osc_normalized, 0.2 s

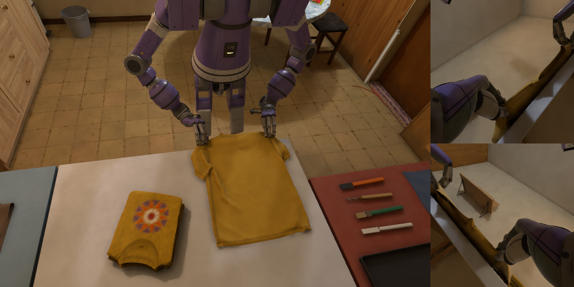R 279 -144 833, 91 12 -39, 33 33 88, 0, tips 18 39 125, 23 51 126, 7 49 126, -12 47 122. L 279 146 834, 92 -12 -39, -33 32 -89, 0, tips 17 -41 125, 22 -53 126, 6 -48 126, -12 -47 122. Base. Camera 948 -264 1695, -60 16 -79, 18 98 5

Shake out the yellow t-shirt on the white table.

[-0.018, -0.006, -0.022, 0.067, -0.001, 0.023, 1.00, 0.000, 0.000, 0.000, 0.000, 0.000, 0.000, 0.000, 0.000, 0.000, 0.000, 0.000, 0.000, -0.024, 0.003, -0.021, -0.047, -0.011, -0.041, 1.00, 0.000, 0.000, 0.000, 0.000, 0.000, 0.000, 0.000, 0.000, 0.000, 0.000, 0.000, 0.000, 0.000, 0.000, 0.000]
